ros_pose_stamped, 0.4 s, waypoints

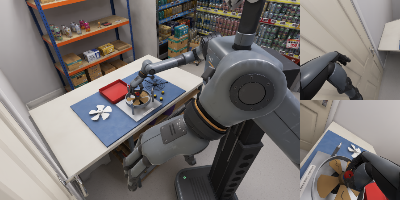R 464 -442 129, -1 0 -100, 97 24 -1, 21, tips 17 26 123, 25 63 125, 6 64 124, -13 41 57. L 428 415 616, 0 0 -100, -100 0 0, 96, tips 17 13 122, 29 -106 123, 6 -107 125, -18 -107 121. Base. Camera 458 602 946, -6 -76 -65, -99 12 -5
right_pose: {position: {x: 0.4644, y: -0.4421, z: 0.1293}, orientation: {x: -0.615, y: -0.789, z: 0.002, w: 0.004}}
right_gripper: {position: 0.0212}
right_thumb: {thumb_x: 0.0166, thumb_y: 0.0259, thumb_z: 0.1233}
right_index: {index_x: 0.0250, index_y: 0.0630, index_z: 0.1246}
right_middle: {middle_x: 0.0056, middle_y: 0.0643, middle_z: 0.1242}
right_ring: {ring_x: -0.0134, ring_y: 0.0415, ring_z: 0.0571}
left_pose: {position: {x: 0.4281, y: 0.4146, z: 0.6157}, orientation: {x: -0.707, y: 0.707, z: 0.000, w: 0.000}}
left_gripper: {position: 0.0960}
left_thumb: {thumb_x: 0.0169, thumb_y: 0.0127, thumb_z: 0.1219}
left_index: {index_x: 0.0291, index_y: -0.1060, index_z: 0.1235}
left_middle: {middle_x: 0.0056, middle_y: -0.1069, middle_z: 0.1246}
left_ring: {ring_x: -0.0180, ring_y: -0.1070, ring_z: 0.1210}
base: {forward: 0.0000, left: 0.0000, turn_left: 0.000}

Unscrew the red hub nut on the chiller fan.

right_pose: {position: {x: 0.4623, y: -0.4416, z: 0.1293}, orientation: {x: -0.243, y: -0.970, z: -0.001, w: 0.006}}
right_gripper: {position: 0.0064}
right_thumb: {thumb_x: 0.0201, thumb_y: 0.0552, thumb_z: 0.1128}
right_index: {index_x: 0.0241, index_y: 0.0485, index_z: 0.1194}
right_middle: {middle_x: 0.0056, middle_y: 0.0503, middle_z: 0.1185}
right_ring: {ring_x: -0.0133, ring_y: 0.0410, ring_z: 0.0575}
left_pose: {position: {x: 0.4293, y: 0.4159, z: 0.6149}, orientation: {x: -0.707, y: 0.707, z: 0.000, w: 0.000}}
base: {forward: 0.0000, left: 0.0000, turn_left: 0.001}
